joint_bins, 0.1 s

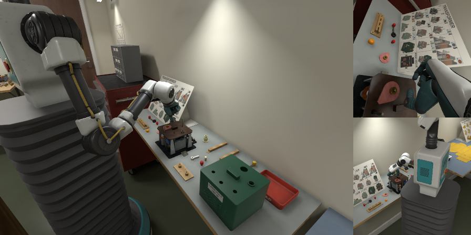R joints -6 19 123 30 -77 -36, 405 -254 932, 16 -16 -97, 73 68 1, 13, tips 17 27 106, 18 67 108, 6 44 72, -10 41 62, -21 40 57. Torso joints 455. Base. Camera -180 -775 1333, 69 57 -44, 63 -78 -3

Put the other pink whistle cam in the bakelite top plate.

129 128 128 128 127 128 34 128 128 128 128 128 128 128 128 128 128 128 129 128 128 128 128 128 128 128
